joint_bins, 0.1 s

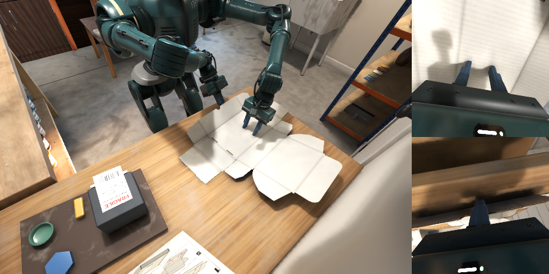R joints 98 1 -118 124 47 -86 131, 365 21 24, 64 3 -77, -4 100 1, 0. L joints 95 14 -110 76 -76 65 -31, 520 22 16, 1 -15 -99, -100 -4 0, 40. Torso joints 375. Base. Camera 763 -486 610, -43 45 -78, 67 74 5

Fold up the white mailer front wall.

131 131 131 128 131 130 123 1 128 128 128 128 128 128 128 93 128 128 128 128
